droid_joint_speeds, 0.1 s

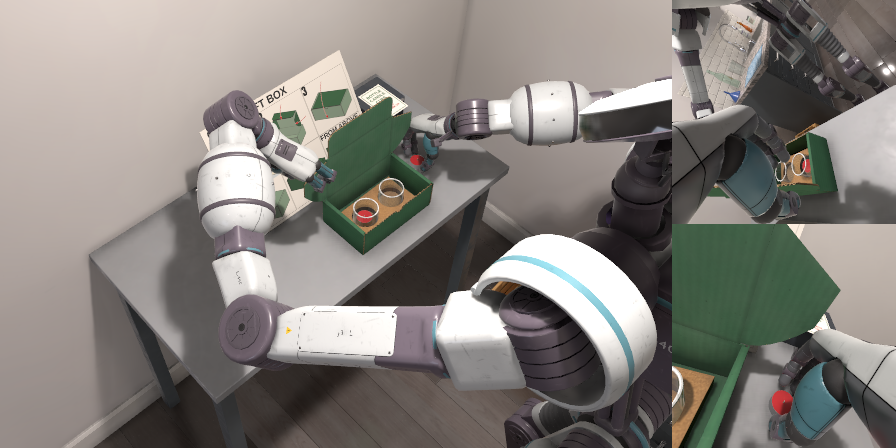R joints 49 56 -61 105 25 -56 72, 673 -291 828, 6 12 -99, 98 -21 3, 43, tips 21 27 153, 29 90 155, 5 90 154. L joints 68 30 -49 81 101 -100 -119, 688 77 1015, 18 -40 -90, 91 41 0, 44, tips 21 -26 153, 30 -90 155, 6 -91 154. Torso joints 544. Camera -141 754 2224, 45 -42 -79, -68 -74 0

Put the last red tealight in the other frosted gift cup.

[-0.04, -0.02, -0.01, -0.04, -0.04, 0.04, 0.01, 0.76, 0.000, -0.023, 0.000, 0.000, 0.016, 0.000, 0.000, 0.016, 0.000, -0.01, 0.00, 0.00, 0.00, 0.00, 0.00, 0.00, 0.63, 0.000, 0.000, 0.000, 0.000, 0.000, 0.000, 0.000, 0.000, 0.000, 0.002]
